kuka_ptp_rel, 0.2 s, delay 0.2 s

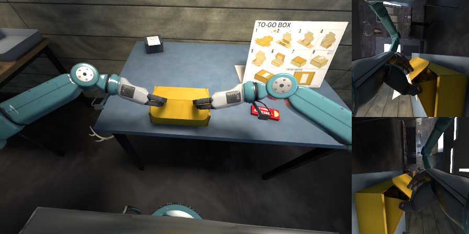R joints 59 47 -59 104 110 -45 -99, 501 -76 940, 52 48 -71, -47 85 23, 49, tips 16 12 124, 21 74 125, 4 79 125. L joints 59 51 -59 103 117 -47 -106, 502 105 941, 52 -49 -70, 49 84 -23, 50, tips 16 -11 125, 21 -74 125, 4 -78 125. Torso joints 278. Base. Head 4 54. Camera 153 5 1324, 59 4 -81, 7 -100 0

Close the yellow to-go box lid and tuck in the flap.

R: PTP_REL {A1 4.83, A2 3.32, A3 -2.52, A4 5.15, A5 -4.65, A6 1.79, A7 12.00}
R: GRIP(57.1)
R: SET_thumb({thumb_x 0.2, thumb_y -2.2, thumb_z 0.1})
R: SET_index({index_x 0.0, index_y 1.7, index_z 0.0})
R: SET_middle({middle_x 0.0, middle_y 1.1, middle_z 0.0})
L: PTP_REL {A1 4.69, A2 3.57, A3 -2.48, A4 5.16, A5 -3.49, A6 2.54, A7 10.93}
L: GRIP(56.1)
L: SET_thumb({thumb_x -0.1, thumb_y 2.1, thumb_z 0.0})
L: SET_index({index_x 0.0, index_y -1.9, index_z 0.0})
L: SET_middle({middle_x 0.0, middle_y -1.7, middle_z 0.0})
